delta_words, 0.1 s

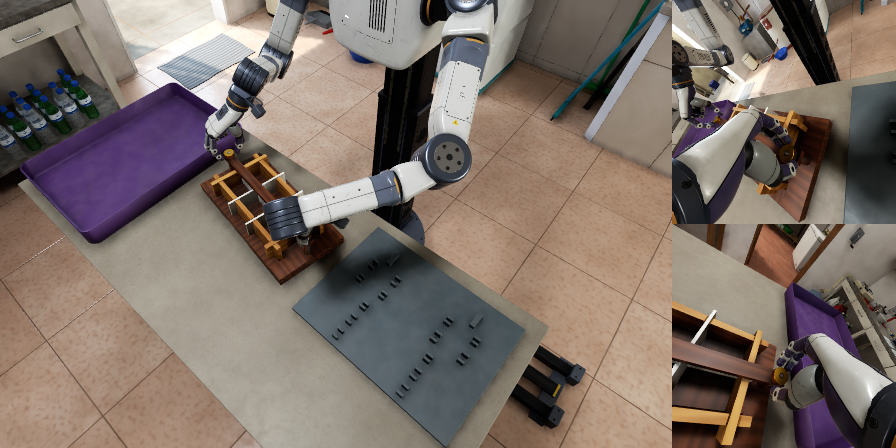R -304 796 839, 0 100 0, -91 0 -42, 31, tips 15 24 125, 24 70 125, 6 70 125, -9 42 56, -22 41 51. L -80 795 562, -1 100 0, -5 0 -100, 27, tips 16 -26 124, 23 -67 125, 6 -69 125, -10 -41 57, -22 -41 52. Base. Camera 905, -1 80 60, 100 1 0

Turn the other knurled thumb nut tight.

R right 0 ccw 3 open 1t500499500i500500500m500500500r499499505l500499504 L ccw 3 close 1t499499499i500499500m500500500r500500500l501499500 B500500500
